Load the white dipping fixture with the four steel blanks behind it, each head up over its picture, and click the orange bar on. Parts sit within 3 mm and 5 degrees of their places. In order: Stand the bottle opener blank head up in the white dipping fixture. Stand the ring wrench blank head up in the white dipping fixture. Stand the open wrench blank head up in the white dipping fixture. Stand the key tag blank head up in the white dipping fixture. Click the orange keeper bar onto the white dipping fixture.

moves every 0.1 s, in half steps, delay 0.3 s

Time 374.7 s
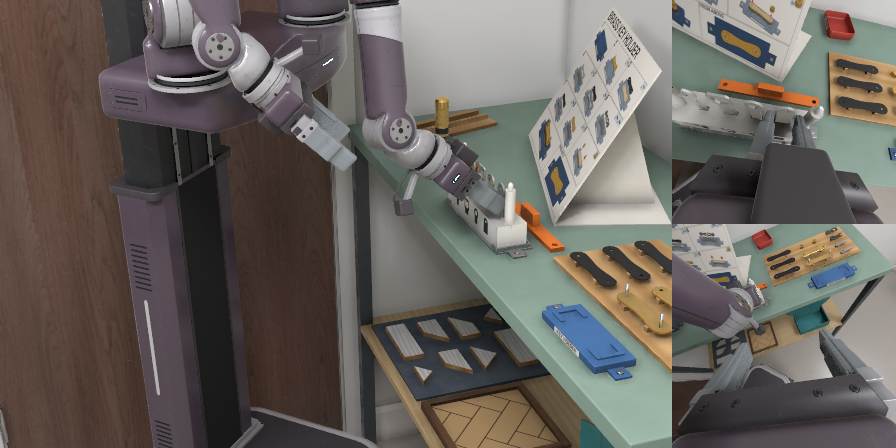C525 R498624583571570508508502400094e450516593 L554661619573565521529499404028e504559632

L525428514493498538500
L548448528491498539500
L564476539489498537500
L564512544490498535500
L557542541489498530500
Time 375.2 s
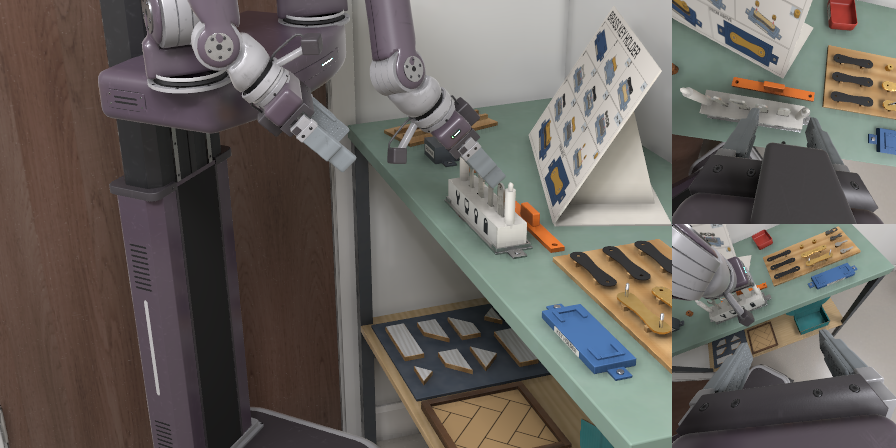C525 R497624584571570508509502400094e450516593 L555645620555582517528501404068e511537644

L539560532490500526500
L521564523492502521500
L511558518494504515500
L506550514495502509500
L505544510496502505500
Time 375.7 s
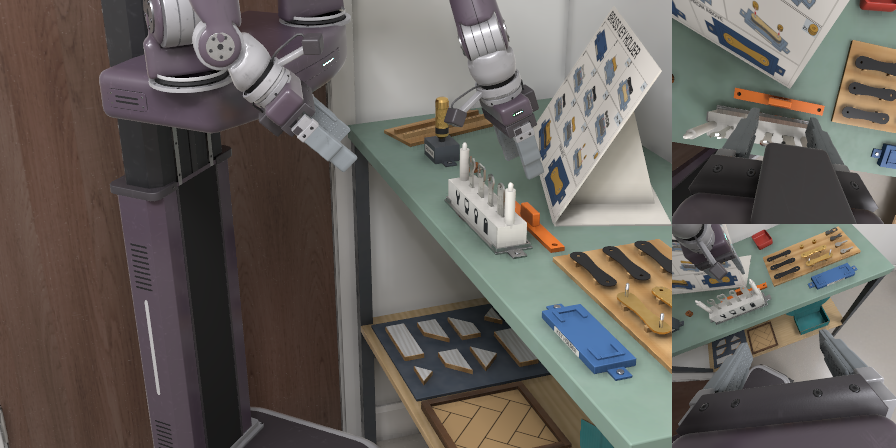C525 R498624584571570508508502400094e450516593 L570654630528595510529502404068e530542652

L504538507497502503500
L501522504
L499506502
hold
hold
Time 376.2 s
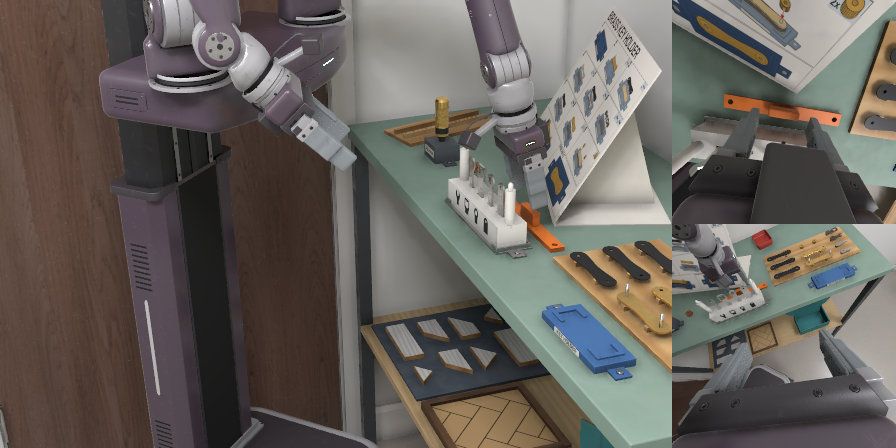C525 R498624584571570508508502400094e450516594 L572667632521598506527500404068e536550652

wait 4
L504512501500498500500
L506526502
L506528502
L501524502
L499518502499498498500
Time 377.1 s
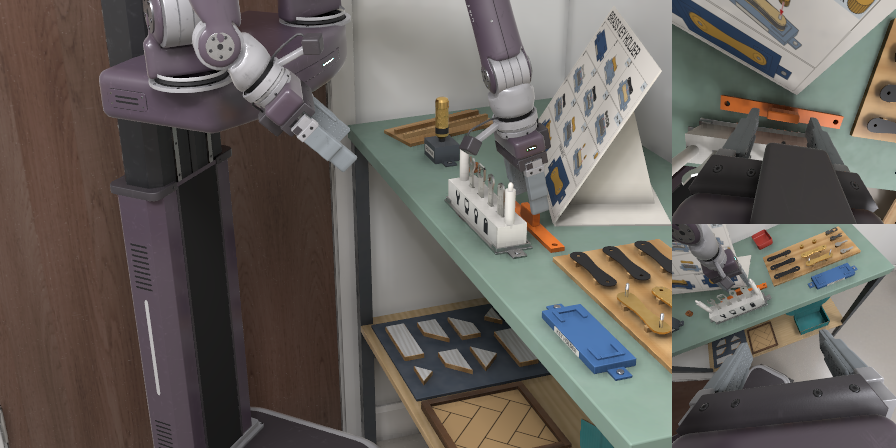C525 R497624584571570508508502400094e450516594 L572668632521598506527500404068e536552652

L498512501
L498504501500500500500
L499500502
hold
L499498502500500500460
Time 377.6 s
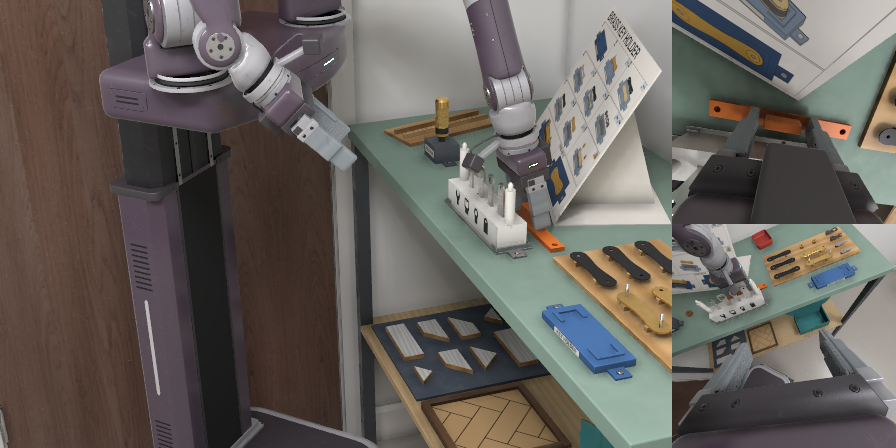C525 R498624584571570508508502400094e450516594 L573675632522597506529500404068e537557651

L499498502500500500460
L499498502498500499460
L499498502498500499490
L498500501500500500490
L498500501500500500490
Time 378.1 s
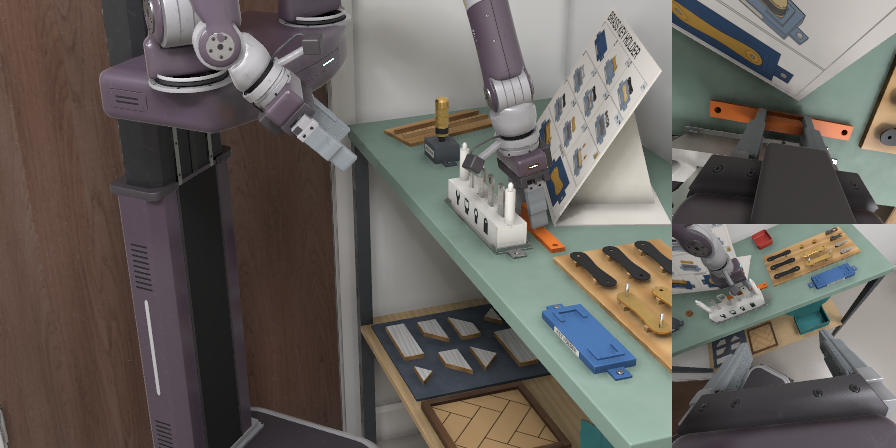C525 R498624584571570508508502400094e450516594 L573675632521597507528500404049e538558651

L499498502
hold
hold
hold
hold
L498472501
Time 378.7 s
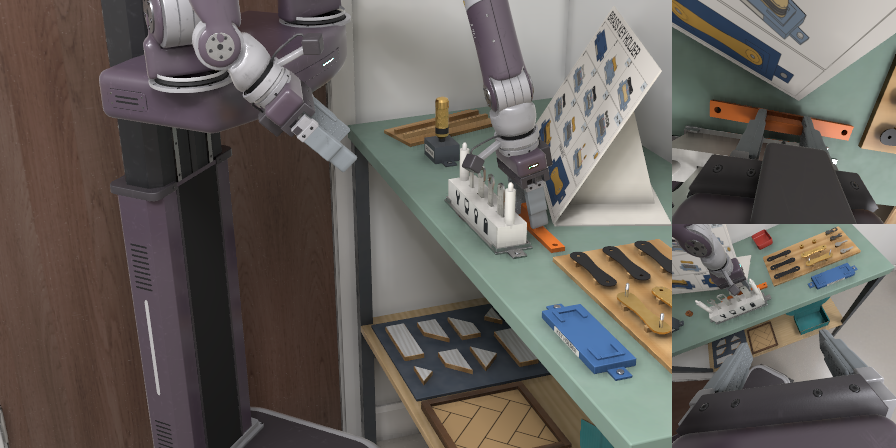C525 R498624584571570508508502400094e450516594 L573675632521597506528500404049e538557651

L498444501
L494428500502500499500
L490420499
L482408499502498499500
L472402502504498499500
L454412508502498501500
